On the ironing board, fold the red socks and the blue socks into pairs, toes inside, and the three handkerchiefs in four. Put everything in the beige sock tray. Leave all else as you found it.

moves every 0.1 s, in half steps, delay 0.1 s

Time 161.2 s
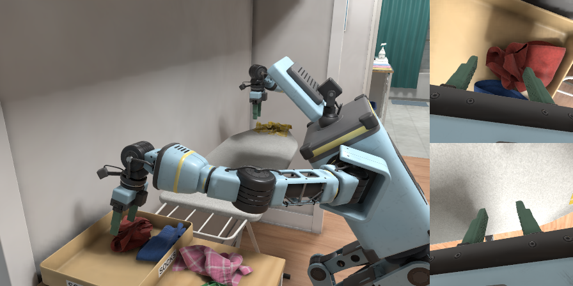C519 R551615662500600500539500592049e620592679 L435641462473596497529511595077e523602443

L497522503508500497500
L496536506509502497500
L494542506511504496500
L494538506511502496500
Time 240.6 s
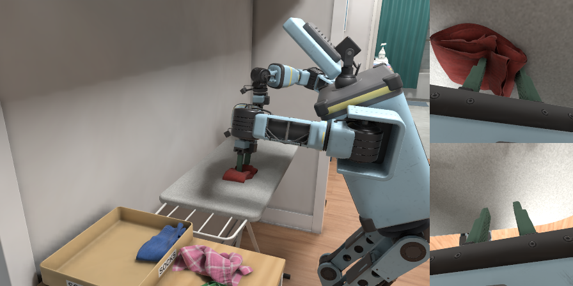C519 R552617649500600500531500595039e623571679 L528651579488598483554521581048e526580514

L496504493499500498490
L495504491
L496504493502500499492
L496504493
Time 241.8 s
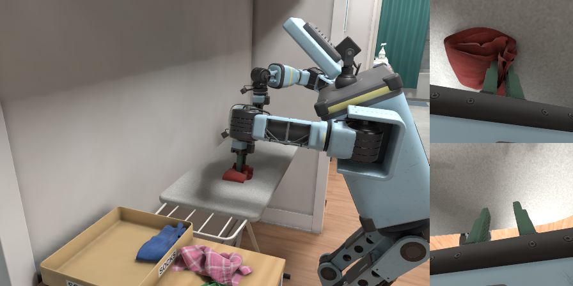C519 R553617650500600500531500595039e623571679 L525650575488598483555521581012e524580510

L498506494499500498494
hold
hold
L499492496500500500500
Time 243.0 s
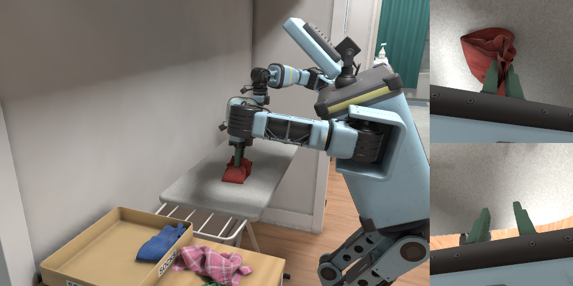C519 R552617650500600500531500595039e623571679 L523640571490598485555518582012e522575503

L487462479502500499500
L482458477e496476470
L477458470501498497500e497472467
L473456463
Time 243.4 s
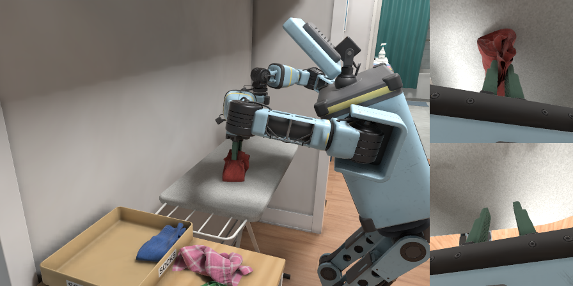C519 R552617649500600500531500595039e623571679 L520632567490599486555517582012e521571498

L468456460
L465462457502500499500
L461468452504498499500
L457476447
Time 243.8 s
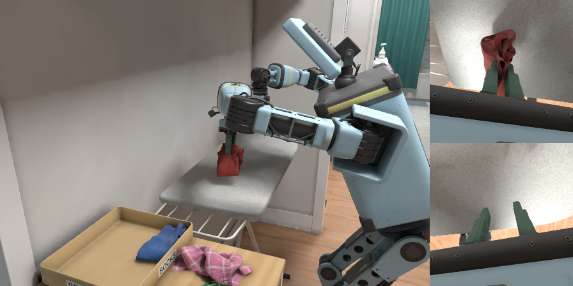C519 R552617650500600500531500595039e623571679 L513622558492599487554515583012e521566488

L454480444501500502500
L450482439501500504500e502494442
L447484436501498504500e506492441
L443486431501498504500e507494441
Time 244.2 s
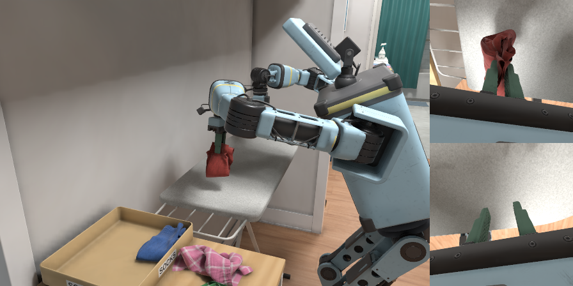C519 R552617649500600500531500595039e623571679 L504618547491599489554514583012e520565476

L437486426501500504500
L435486425503500503500
L433488421504500505500
L433490419
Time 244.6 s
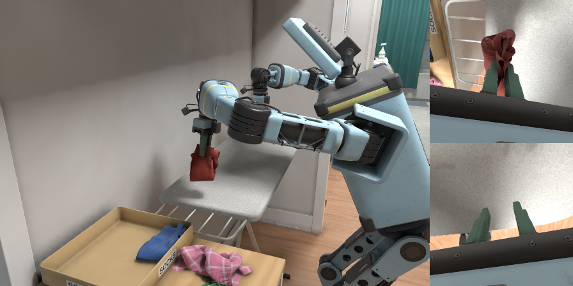C519 R552617649500600500531500595039e623571679 L489614530489599491552514584012e522565463

L437492424501498504500e513500458
L464496455
L489498487
hold
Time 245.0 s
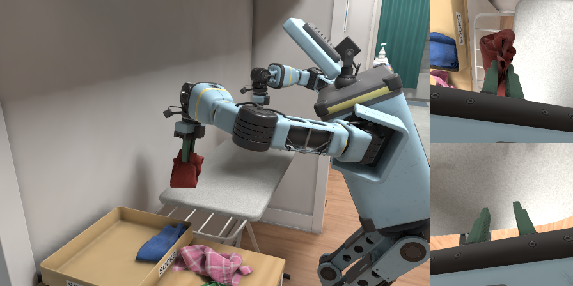C519 R552617649500600500531500595039e623571679 L477613514487599492551514585012e524566453

hold
hold
hold
hold
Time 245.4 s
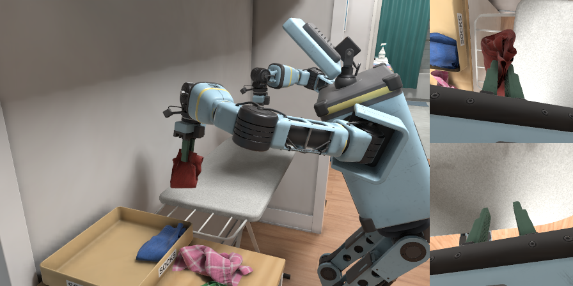C519 R552617649500600500531500595039e623571679 L477613515486599492551514585012e524566454

L473496469503502501500
L443494437503502503500
L432498422501500504500
L433502421499498504500
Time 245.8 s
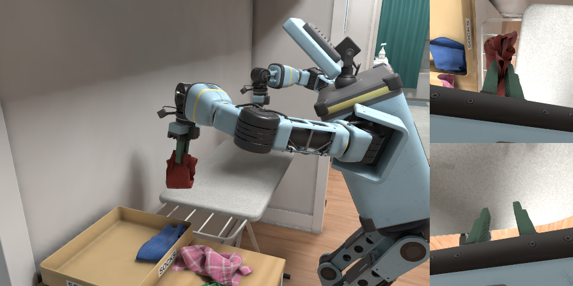C519 R552617650500600500531500595039e623571679 L471612508485599493552514584012e525567451

L433502421499498504500e508504485
L432502424497500505500e503500495
L433504427497500505500e499502503
L439508430497500505500
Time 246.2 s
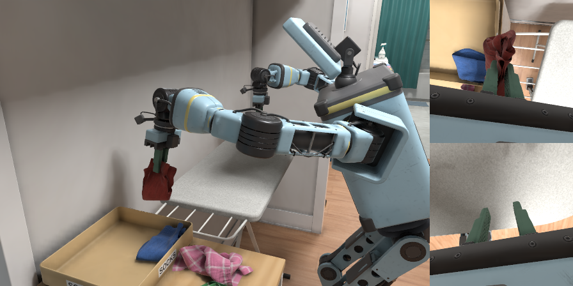C519 R552617649500600500531500595039e623571679 L456612491483598493551515585012e526568448

L442508433
L446508440499500503500
L452510446497500503500
L458510451497500505500
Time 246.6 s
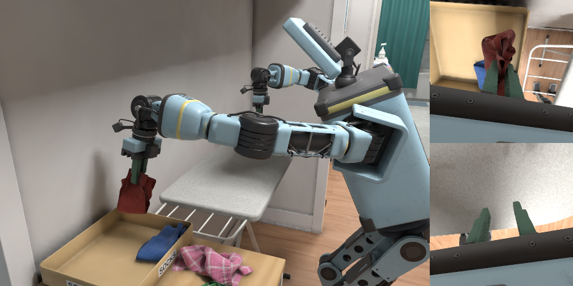C519 R552617649500600500531500595039e623571679 L444614477481598492551517585012e524570451

L465510457
L468510462499500503500
L475510468
L480510473499498503500
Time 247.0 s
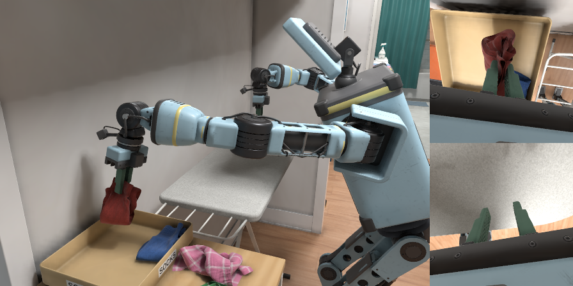C519 R552617649500600500531500595039e623571679 L435616466479597491550519584012e522572457

L484510476497498503500
L487514479
L489520485
L491526486496500501500
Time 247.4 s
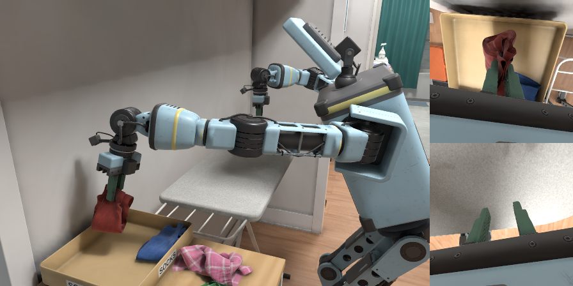C519 R552617649500600500531500595039e623571679 L431619460477597490549521584012e520574463

L492528488497500503500
L493530485
L494528487499500503500
L494526494496500501500
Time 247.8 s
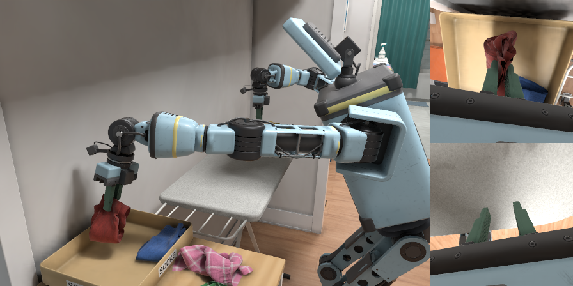C519 R552617649500600500531500595039e623571679 L429625457476596488549523584012e519578466

L497516497
hold
R500500500
hold
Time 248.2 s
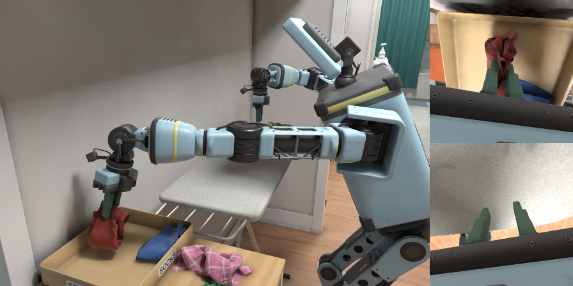C519 R552617650500600500531500595039e623571679 L429629457476596487549524584012e519580468

L499500498
hold
hold
hold
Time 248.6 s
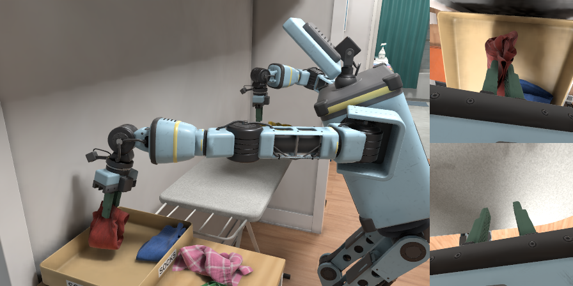C519 R552617649500600500531500595039e623571679 L429629456476596487549524584012e519580468

hold
L500508500
L501516502
L502522499500498500500
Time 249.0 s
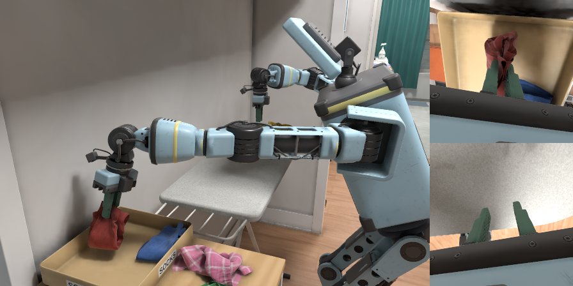C519 R552617649500600500531500595039e623571679 L429629456476596487549524584012e519580468

L503526501
L501530504
L503530508
L509532520496500499500
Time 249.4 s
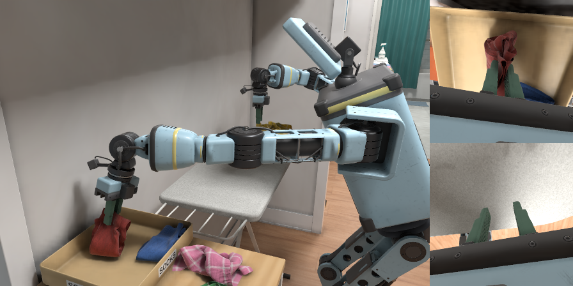C519 R552617649500600500531500595039e623571679 L429635457476596487548524584012e520583464

L513530532493500498500e508502478
L516530541495500497500
L518528540495498497500
L516528535496498499500
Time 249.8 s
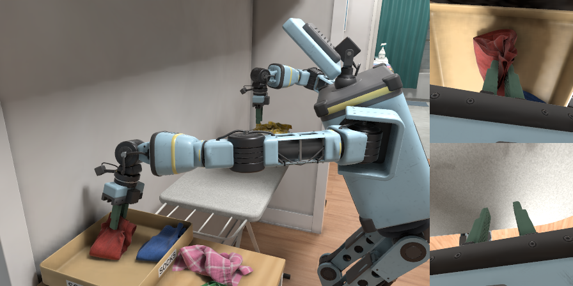C519 R552617649500600500531500595039e623571679 L432642463477596483548527583012e520584460

L513526532496500499500
L510520524496500499500
L509516520496500499500
L507514515
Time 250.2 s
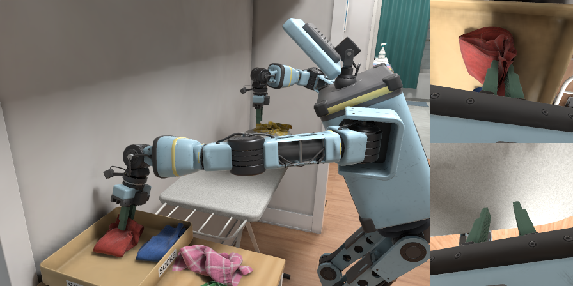C519 R552617649500600500531500595039e623571679 L434647469477595480548529583012e520586459

L504510511497500499500
L502506506
hold
L500500500
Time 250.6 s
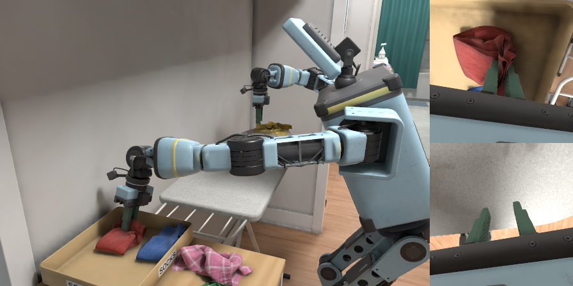C519 R552617649500600500531500595039e623571679 L436650472478595477548531582012e520587461

hold
hold
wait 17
L501500502506502500512
L502500506513502500526
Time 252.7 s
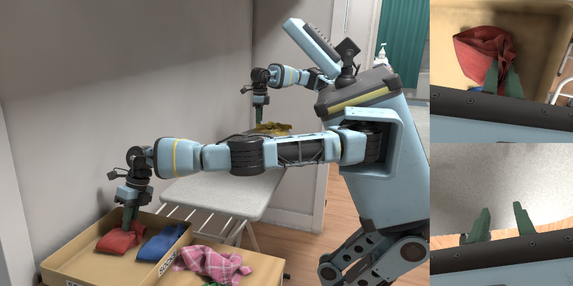C519 R552617649500600500531500595039e623571679 L436650473478595478548530582012e520587461

L503498508517502501500
L504498511521502499500
L504496511520500497500
L505492515520500497500
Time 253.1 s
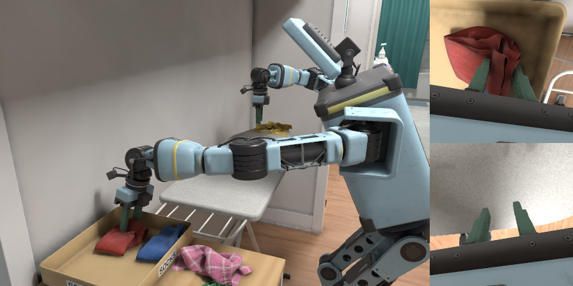C519 R552617649500600500531500595039e623571679 L437650474478597492549518585038e521587456

L506486517520500497500
L505482515518498496500
L506474517514498497500
L506466517510498499500
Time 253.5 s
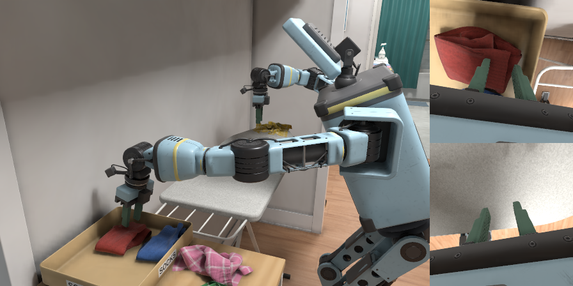C519 R552617649500600500531500595039e623571679 L438646478481598505549505587038e522587454

L504456513508498497500
L504450505506496498500e498472501
L504440494501494497500
L504430482499492496512
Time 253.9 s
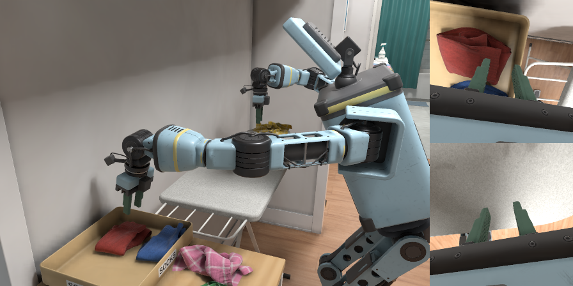C519 R552617650500600500531500595039e623571679 L438638480482598510547500588038e523583453

L506430468497490492500
L506432460496492493515
L509448463496494493500
L509464472498494494500
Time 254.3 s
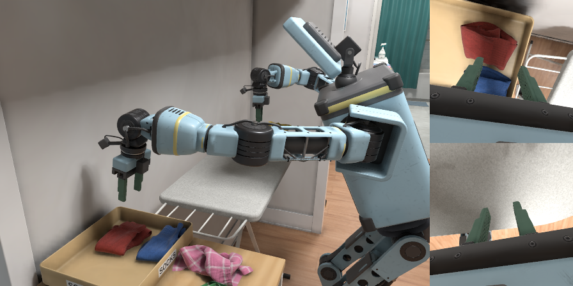C519 R552617649500600500531500595039e623571679 L440621473485599507541500591059e523576454

L505482484
L502494493
hold
hold
R499500498 L508500510500498500500
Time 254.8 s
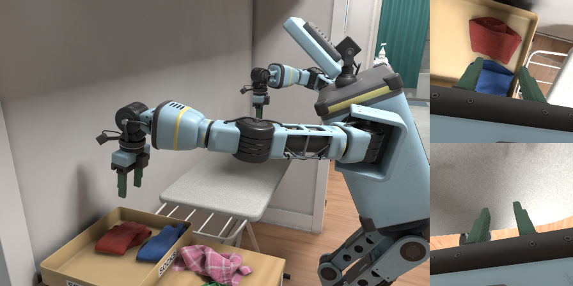C519 R552617649500600500531500595039e623571679 L441617470487599506539500592059e523573453

R497500497500502500500 L518500517499494498500
R497500497500504500500 L523500520499492498500
R497500497500504500500 L525500523500492500497e510496473
R496500495500504500500 L530500528500490500497e510492473
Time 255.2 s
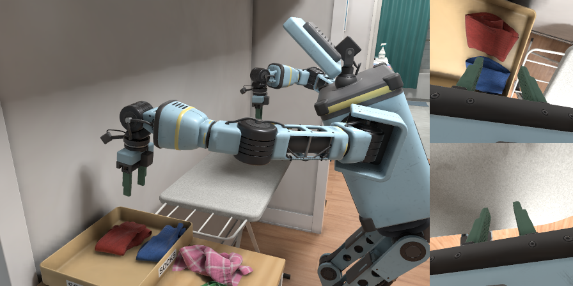C519 R552617649500600500532500595039e623571679 L444617473488599505536500593059e524573450

R498500494500506500500 L536500532501488497500
R496500493500506500500 L540500537501486497500
R496502493500506500500 L546502544501486496497
R493500492500508500500 L553500550501484496500
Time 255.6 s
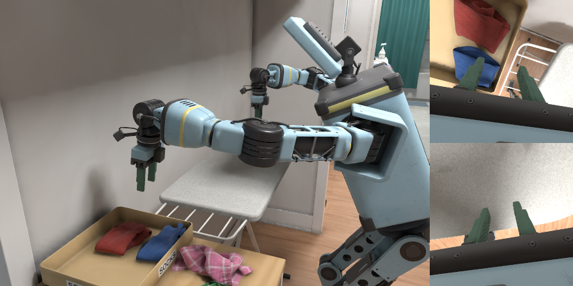C519 R551617648500600500536500593039e622570679 L452618480488599504527500596056e527573444

R493500492500508500500 L558500554501482496500
R493500492500510500500 L564500559501478496500e507494489
R492500490500512500497 L568500564501476496495e506490494
R494500487500512500500 L573500568501476496500e501492502
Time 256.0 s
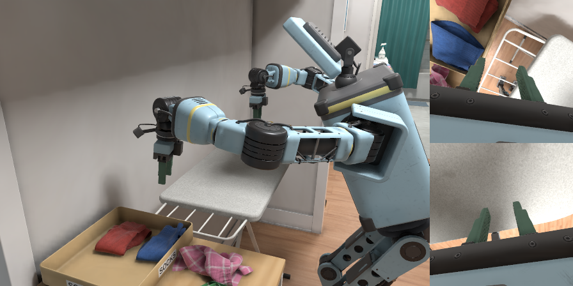C519 R550617646500600500542500591039e620570678 L464618492490599502513499599053e528572441

R492498488500510500500 L577498573503476495497e498490507
R492502488500510500500 L580500574503474495500
R492500488500512500500 L580500574501474496500
R492500488500512500500 L580500574501474496500
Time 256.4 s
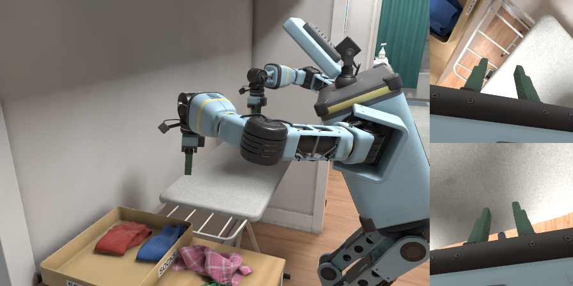C519 R548617643500600500550500587036e617570677 L481617507492600501494498600045e528570443

R490500489500512500500 L577500573500474494495
R492500488500512500500 L574500570500474494500e486488539
R492500488500510500500 L573502566503476495500e486486541
R492500490500510500500 L567500560501478496500e488488540
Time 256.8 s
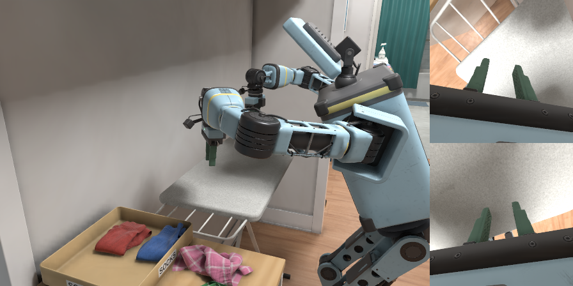C519 R546617641500600500557500582036e614569676 L496617522495600499477499597040e525568451

R493502492500510500497 L561500556501480496496e489490542
R493502492500508500500 L553500552501482497500e491490541
R496500493500506500500 L549502545501484497500e492492539
R496498493500506500500 L542500539501486497500e494490534
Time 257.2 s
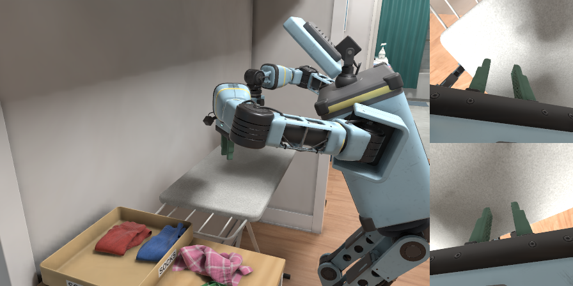C519 R545617639500600500563500578033e612568675 L511617535497600499461500592036e523566460

R496500493500506500500 L537500534501488497500
R496500495500504500500 L531500530501490497500
R497500497500504500500 L527502525501492497497
R497498497500504500500 L524500521499492498497
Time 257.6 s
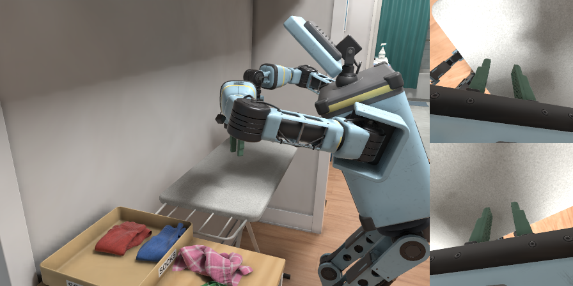C519 R543617637500600500566500575033e611567675 L521617544499600499451500587036e522564467

R499500496 L521500518499494498497
R499500498500502500500 L510498511500496500500
L504500505
hold
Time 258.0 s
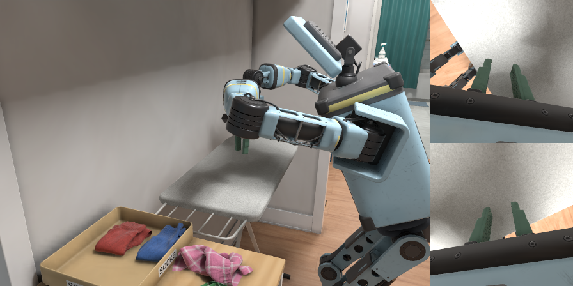C519 R543617637500600500568500573033e610567674 L525617548500600499447501585033e521564471

hold
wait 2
B500499500
B500497499
B501494497
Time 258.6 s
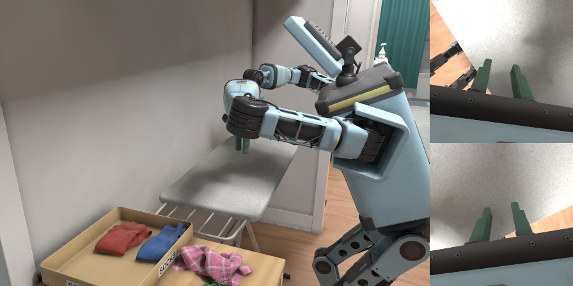C519 R543617637500600500568500573033e610567675 L525617548500600499447500585033e521564471

B501490495
B501486494
B501483493
B502480492
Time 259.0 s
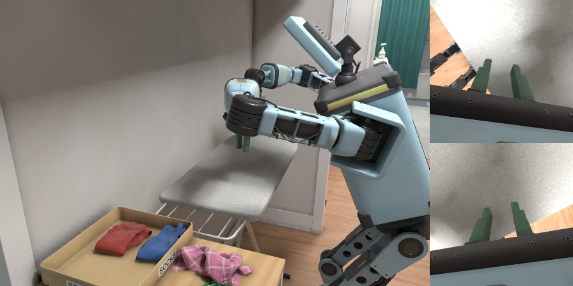C519 R546617643501600500569499572033e613567679 L526617555500600499448500586033e521564477

B502477491
B502474490
B503472488
B503469487
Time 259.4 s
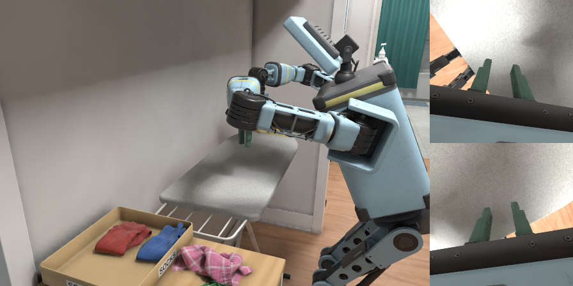C519 R552617656501600500571500570033e619567689 L530617568500600499451500587033e522564490

B503468487
B503466486
B503465485
B503464485
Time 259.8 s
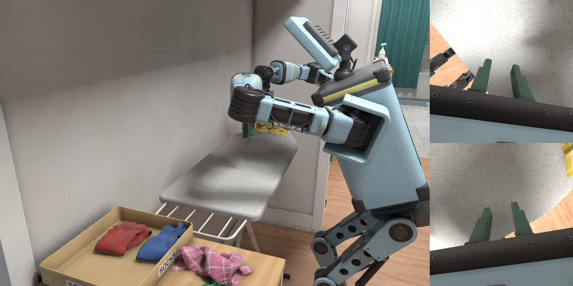C519 R559617672501600500574500567033e629567704 L534617585500600499454500589033e524564509

B503462485
B503462484
B503462484
B503462484
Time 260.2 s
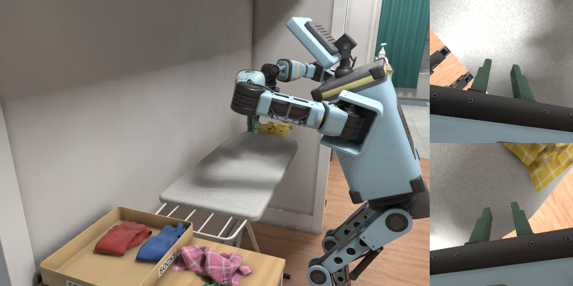C519 R572617694500600500578500563033e642567720 L542617608500600499459501591033e527564530

B503462484
B503463485
B503464486
B503466486
